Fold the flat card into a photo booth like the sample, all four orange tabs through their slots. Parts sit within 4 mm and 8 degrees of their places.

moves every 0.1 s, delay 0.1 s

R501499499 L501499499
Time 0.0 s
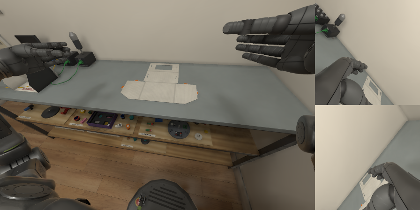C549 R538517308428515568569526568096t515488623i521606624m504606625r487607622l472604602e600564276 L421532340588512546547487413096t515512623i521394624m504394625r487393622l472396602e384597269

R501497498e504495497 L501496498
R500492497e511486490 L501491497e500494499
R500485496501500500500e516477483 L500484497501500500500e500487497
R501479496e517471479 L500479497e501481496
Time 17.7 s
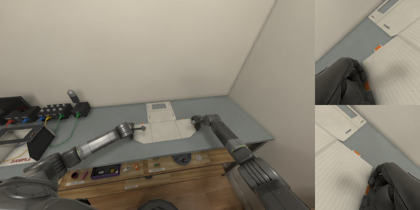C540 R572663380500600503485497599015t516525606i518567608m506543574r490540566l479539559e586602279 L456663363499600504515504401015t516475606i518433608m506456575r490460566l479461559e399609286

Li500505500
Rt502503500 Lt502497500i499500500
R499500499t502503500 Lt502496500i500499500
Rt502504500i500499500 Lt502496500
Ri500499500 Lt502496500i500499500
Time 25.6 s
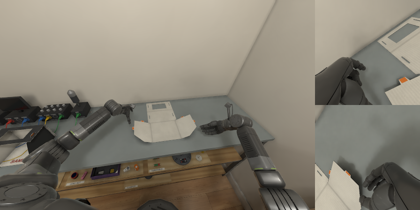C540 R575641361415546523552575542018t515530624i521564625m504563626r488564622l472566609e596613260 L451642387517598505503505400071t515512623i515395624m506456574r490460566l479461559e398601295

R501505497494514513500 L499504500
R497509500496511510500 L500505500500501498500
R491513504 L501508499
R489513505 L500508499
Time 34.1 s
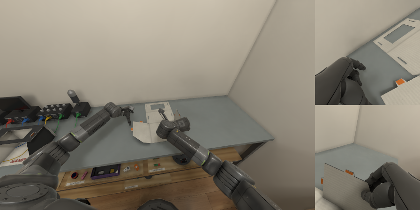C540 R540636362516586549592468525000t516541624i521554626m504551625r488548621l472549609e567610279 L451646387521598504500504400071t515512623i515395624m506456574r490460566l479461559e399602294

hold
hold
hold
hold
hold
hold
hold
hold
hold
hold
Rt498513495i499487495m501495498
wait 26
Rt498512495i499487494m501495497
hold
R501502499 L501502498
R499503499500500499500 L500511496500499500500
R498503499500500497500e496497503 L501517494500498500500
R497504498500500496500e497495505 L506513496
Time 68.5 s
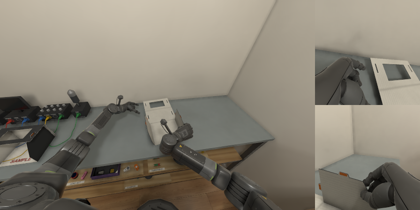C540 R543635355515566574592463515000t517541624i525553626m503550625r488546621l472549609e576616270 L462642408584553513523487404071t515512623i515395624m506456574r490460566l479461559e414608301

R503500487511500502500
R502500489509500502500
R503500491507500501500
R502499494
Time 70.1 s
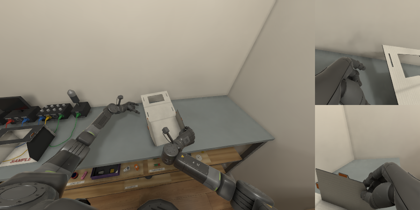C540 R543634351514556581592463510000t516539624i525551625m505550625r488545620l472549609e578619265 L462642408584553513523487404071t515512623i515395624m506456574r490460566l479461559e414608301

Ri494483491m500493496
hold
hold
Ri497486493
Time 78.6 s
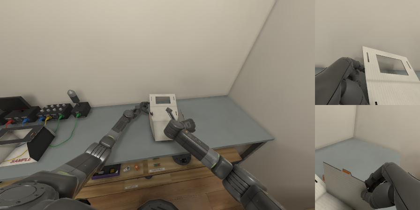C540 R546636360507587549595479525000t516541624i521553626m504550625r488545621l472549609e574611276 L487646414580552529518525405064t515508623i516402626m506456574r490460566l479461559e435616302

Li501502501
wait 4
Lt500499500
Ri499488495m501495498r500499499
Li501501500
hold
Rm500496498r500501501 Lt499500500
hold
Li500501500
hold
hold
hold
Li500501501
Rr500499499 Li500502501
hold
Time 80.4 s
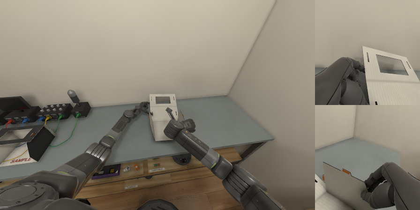C540 R546636360507587549595479525000t516541624i521553626m505550625r488545621l472549609e574611276 L487646414580552529517525405063t516508623i515402626m506456574r490460566l479461559e435616302

hold
Rr500501501 Li501501500
hold
Li501500500
hold
Rr500499499 Li501500500
Li501500500
hold
hold
Rr500501501
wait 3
R501504499500500499500r500499499 L501498496507501499500
R500505499 L501497492514501497500i501501500
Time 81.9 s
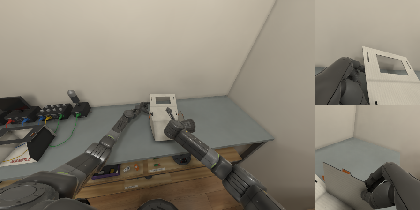C540 R546636360507587549595479525000t516541624i521553626m505550625r488545621l472549609e574611276 L487645414581552529517526405063t516508623i516403626m506456574r490460566l479461559e436617301

L501497489517501497500
L501495489518501497500
L502493489518500499500
L503492488518500501500i500502501
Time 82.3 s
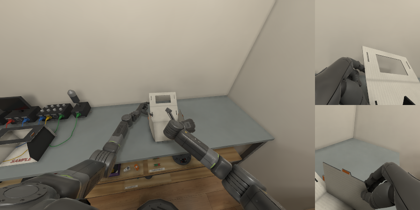C540 R546636360507587549594478525000t516541624i521553626m505550625r488545620l472549609e574611276 L487644410583540538518546413063t516508623i516403625m506456574r490460566l479461559e445623295

L504488488517500503500t498500499
L505488488516500503500i501504501
L504492492511500502500
hold
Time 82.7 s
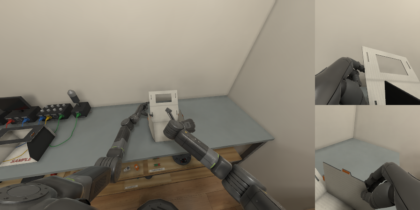C540 R545636360507587549594478525000t516541624i521553626m505550625r488545620l472549609e574611276 L487639406582533547517564425063t516508622i515403626m506456574r490460566l479461559e450626291

Ri499487495r500501501
L502499500
hold
hold
hold
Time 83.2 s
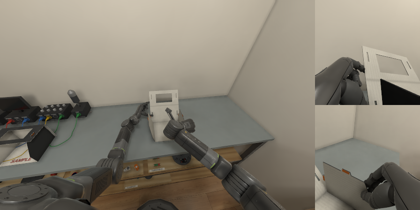C540 R545636360507587549594478524000t516540624i522553626m505550625r488546621l472549609e574611276 L488639406582533547517565426063t516508622i515404626m506456574r490460566l479461559e450625292

Lt499500500
hold
Li501503501
hold
Lt500499500
hold
Lt500500501
Rt495513495i497486494 Li501502500
hold
Lt500500499i501501500
Ri500488495r500499500 Lt500500499
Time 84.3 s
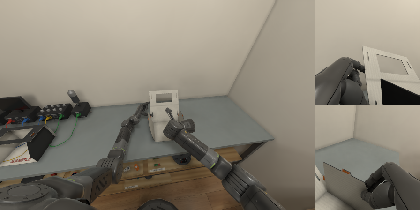C540 R545636360507587549594478525000t516541624i519553626m505550625r488546621l472549609e574611276 L488639406582533547517565426062t517508623i516405626m506456574r490460566l479461559e450625292

hold
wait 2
Lt501500500i501502501
hold
hold
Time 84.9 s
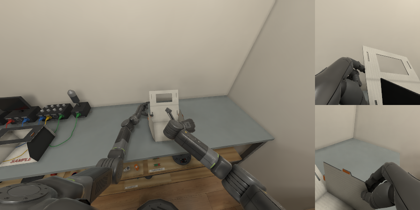C540 R545636360507587549594478525000t516541624i520553626m505550625r488545621l472549609e574611276 L488639406582533547517565426063t517508622i516404626m506456574r490460566l479461559e450625292

Lt498503501
Lt497504501i500502500
Li500501500
hold
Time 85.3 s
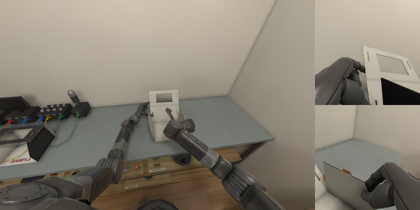C540 R545636360507587549594478525000t516541624i520553626m505550625r488545621l472549609e574611276 L488639406582533547517565426066t516512623i516405626m506456574r490460566l479461559e450625292

Li500499500
Lt498501500
hold
Lt498501499
Li501500500
hold
Lt498501500i501499500
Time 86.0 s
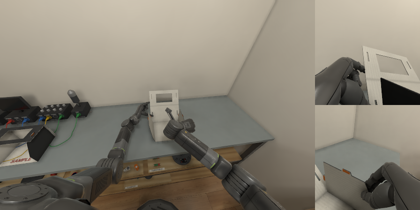C540 R545636360507587549594478525000t516541624i520553626m505550625r488545621l472549609e574611276 L488639406582533547517565426067t516513622i515404626m506456574r490460566l479461559e450625292

hold
Lt498499500
hold
Lt498498500
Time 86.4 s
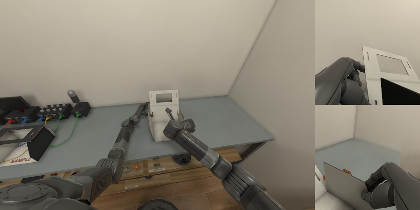C540 R545636360507587549594478525000t516541624i520553626m505550625r488545621l472549609e574611276 L488639406582533547517565426068t515513623i515403626m506456574r490460566l479461559e450625292

Rr500499499 Li501499500
Lt498498500
Lt498497500
hold
Lt498497501
Lt498496501i500499499
hold
R502504498 L499499500502504502500t498497500
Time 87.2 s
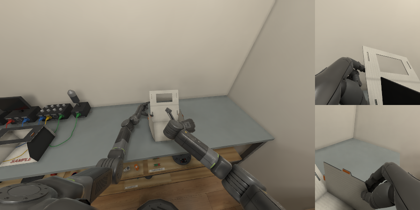C540 R545636360507587549594478525000t516541624i520553626m505550625r488545621l472549609e574611276 L488639406582533547517565426066t515510623i516401625m506456574r490460566l479461559e450625292

R503505499499500501500 L496498500503510504500
R503505499499500502500 L494498500504514506500i500501501
L494497499504515506500t497499500i501502501
L495498498504515506500
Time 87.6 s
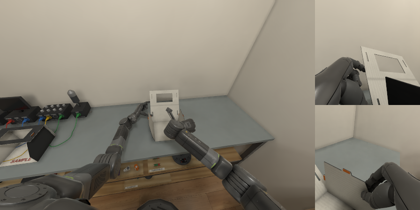C540 R546636360506587549595480525000t516541624i520553626m505550625r488545620l472549609e574612276 L486639406586536537503568427064t516508623i515401625m506456574r490460566l479461559e444620299

L496497498504515507500t497500500i501503500
L497497496500513507500t501504500
L498495495495510506500t501505500
L498494492491508507500i501501501
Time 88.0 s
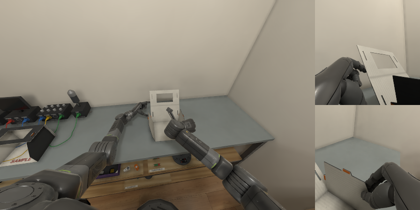C540 R546636360506587549595480525000t516541624i520553626m505550625r488545620l472549609e575612275 L484639404588543522484569429065t514510623i515403625m506456574r490460566l479461559e440614306

L498491491490507507500i501502501
L499492489489506507500i501503501e479501494
L501492489488506506500
L502492489488505505500
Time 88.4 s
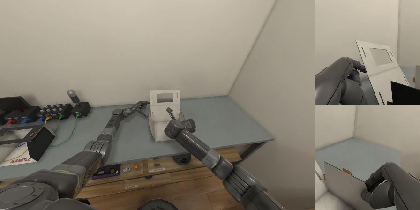C540 R546636360506587549595480525000t516541624i520553626m505550625r488545620l472549609e575612275 L483637400585553507471556422067t515512623i516404626m506456574r490460566l479461559e432613304

L503492489486503504500
L503493488485501503500
L504492489485501502500
L504493490485501502500i500501500
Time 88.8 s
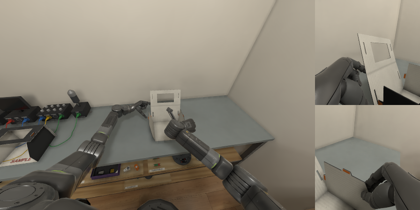C540 R546636360506587549595480525000t516541624i520553626m505550625r488545620l472549609e575612275 L484634396582557493466539414067t515512623i516405626m506456574r490460566l479461559e427613303

L504494491485501502500
L504496492486497500500
L506497493489491498500
L508499493491487497500
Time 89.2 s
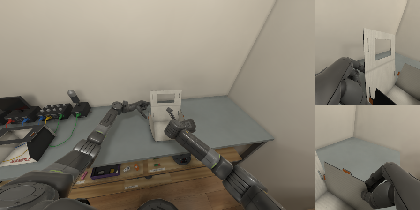C540 R546636360506587549595480525000t516541624i520553626m505550625r488545620l472549609e575612275 L485632392582555484468521408066t515512623i516405626m506456574r490460566l479461559e423613301

L511499493492485497500i500501501
L511499494492485497500i500502501
L512499495492485497500
L511499495492485497500i500502500
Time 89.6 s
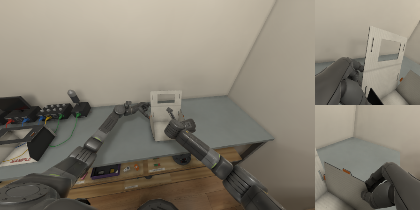C540 R546636360506587549595480525000t516541624i520553626m505550625r488545620l472549609e575612275 L489632391586551495488511401066t515512623i515405627m506456574r490460566l479461559e419617295

L509499495492485496500i500500499
L506501494495490497500i500499500e495504491
L504503494
L502506495501500500500
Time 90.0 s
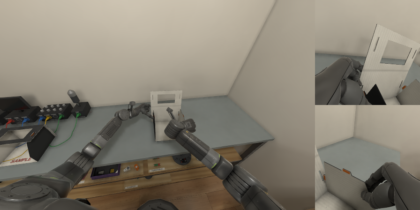C540 R546636360506587549595480525000t516541624i520553626m505550625r488545620l472549609e575612275 L492633389588547505505502400067t515512623i515404626m506456574r490460566l479461559e417618291

L502509495502502500500i500501500
L502509496502502500500
Li500499500
Li500499500
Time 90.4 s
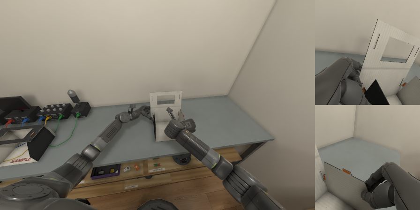C540 R546636360506587549595480525000t516541624i520553626m505550625r488545620l472549609e575612275 L492636388588547505503505400067t515512623i515404626m506456574r490460566l479461559e418619290

hold
hold
Li500500499
Li500499499
L501499500
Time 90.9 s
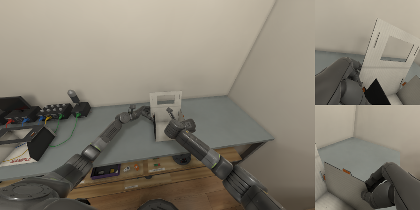C540 R546636360506587549595480525000t516541624i520553626m505550625r488545620l472549609e575612275 L492636388588547505503505400068t515512623i515402625m506456574r490460566l479461559e418619290

hold
L501499500i501501501
Li501502501
Li501503501
Rt495513495m500495498 Li500504501
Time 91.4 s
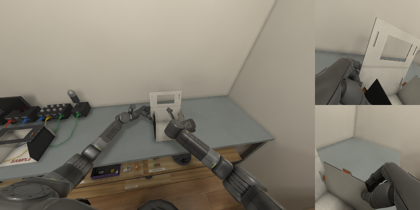C540 R546636360506587549595480525000t516541624i520553626m504550625r488545620l472549609e575612275 L492636388588547505503505400067t515512623i516403626m506456574r490460566l479461559e418619290

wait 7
Li500501500
Li499500500
hold
Li500499500
hold
hold
hold
Rm500494497
hold
Li501500500
hold
Li500499500
hold
hold
Li500501500
hold
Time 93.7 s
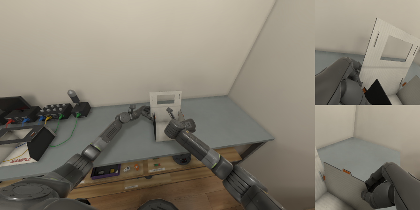C540 R546636360506587549595480525000t516541624i520553626m504550625r488545620l472549609e575612275 L492636388588547505503505400068t515512623i515401626m506456574r490460566l479461559e418619290

hold
Li500499500
hold
Li500501500
Li500501500
hold
hold
Li500501500
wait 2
Li501501500
Li501502501
hold
Li500503501
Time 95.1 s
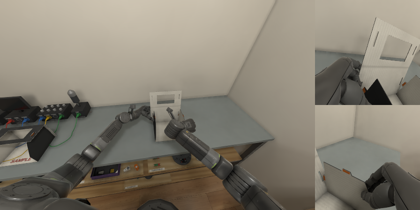C540 R546636360506587549595480525000t516541624i520553626m504550625r488545620l472549609e575612275 L492636388588547505503505400068t515512623i516402625m506456574r490460566l479461559e418619290

hold
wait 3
L500500498500501501500
L499501497501502501500i500501500
L499501497501503500500i499500500
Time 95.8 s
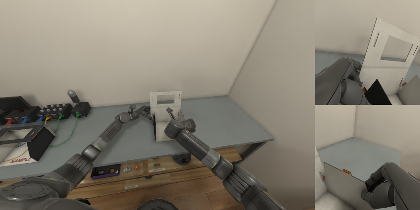C540 R546636360506587549595480525000t516541624i520553626m504550625r488545620l472549609e575612275 L492636388588547504502505400067t515512623i516404626m506456574r490460566l479461559e417619290

L499501498500503500500i500499500
L500500498
hold
hold
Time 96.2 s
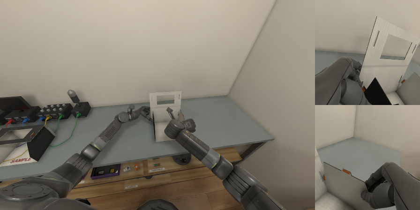C540 R546636360506587549595480525000t516541624i520553626m504550625r488545620l472549609e575612275 L492636387588547501499505400068t515512623i515402626m506456574r490460566l479461559e417619290

Li500501500
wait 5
Rt494514494m501494496
hold
hold
hold
hold
Li500501500
hold
hold
hold
Li500501500
hold
Li500502501
hold
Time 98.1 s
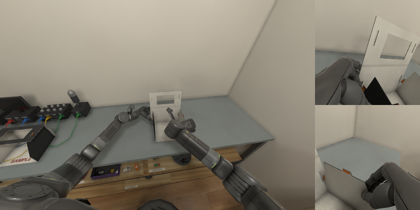C540 R546636360506587549595480525000t515541624i520553626m504550624r488545621l472549609e575612275 L492637387588547501499505400067t515512623i515404626m506456574r490460566l479461559e417619290

hold
hold
hold
Li500500499
Li500499500
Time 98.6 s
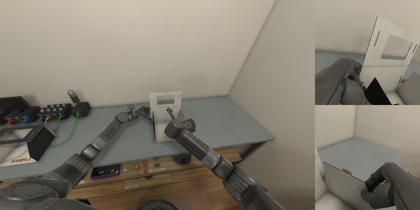C540 R546636360506587549595480525000t515541624i520553626m504550624r488545621l472549609e575612275 L492636387588547501499505400067t515512623i515405626m506456574r490460566l479461559e417619290

hold
Li500499500
hold
Li500500499
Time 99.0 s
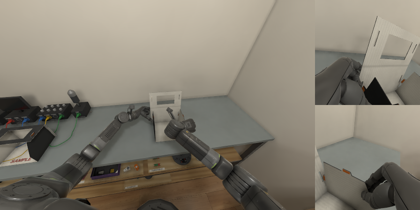C540 R546636360506587549595480525000t515541624i520553626m504550624r488545621l472549609e575612275 L492637387588547501499505400068t515512623i515403626m506456574r490460566l479461559e417619290

Li500499499
hold
hold
Li501501501
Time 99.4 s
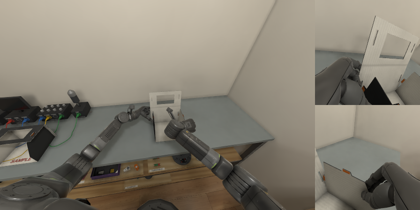C540 R546636360506587549595480525000t515541624i520553626m504550624r488545621l472549609e575612275 L492637387588547501499505400068t515512623i515401625m506456574r490460566l479461559e417619290

Li501502501
Li501503501
Li500504501
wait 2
Re502499501 L500500498501501500500
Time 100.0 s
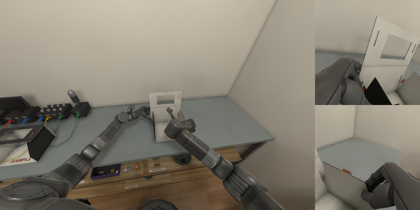C540 R546636360506587549595480525000t515541624i520553626m504550624r488545621l472549609e575612275 L492636387588547501499505400067t515512623i516405626m506456574r490460566l479461559e417619290

R501505498499500499500 L500501495
L501502492502501501500
L502501489503500501500
L502501486504500500500i501500500
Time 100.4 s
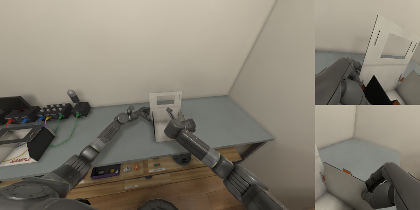C540 R546636360507587549595479525000t515541624i520553626m504550624r488545621l472549609e575611276 L491637384588548502498508400067t515512623i516405626m506456574r490460566l479461559e416620288

L503500484504500500500i500499500
L503500485
L503499486502501500500
L502499487502501500500
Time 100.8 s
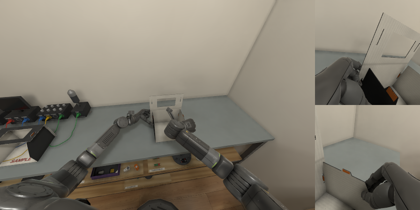C540 R546636360507587549595479525000t515541624i520553626m504551624r488545621l472549609e575611276 L492637379588548503498512401067t515512623i516403626m506456574r490460566l479461559e414621283

L502500487
L502500491
R501505499 Li500500499
hold
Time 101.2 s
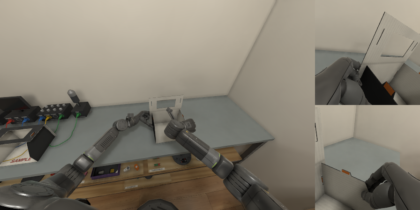C540 R546636360507587549595479525000t515541624i520553626m504551624r488545621l472549609e575611276 L492637375588548504497513401068t515512623i515402626m506456574r490460566l479461559e413622281

hold
Li500500501
Li500501501
Li500503501m500500501
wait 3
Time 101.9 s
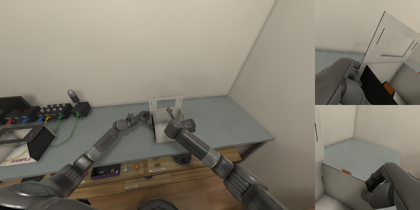C540 R546636360507587549595479525000t515541624i520553626m504551625r488545621l472549609e575611276 L492637376588548504497513401067t515512623i515403626m506457575r490460566l479461559e413622281

hold
Li500503501
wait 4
Li501502500
hold
Rt495513495
hold
hold
Lm499500500
hold
Lm500500499
Li499501501
Li499502501
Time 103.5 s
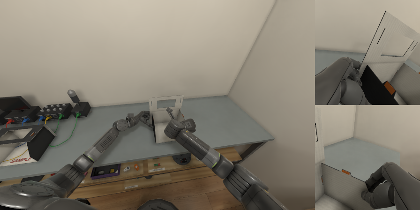C540 R546636360507587549595479525000t515541624i520553626m504551624r488545621l472549609e575611276 L492638375588548504497513401067t515512623i516404626m506456575r490460566l479461559e412622281

hold
Li500503500
hold
Li501500500
hold
hold
Lm500499501
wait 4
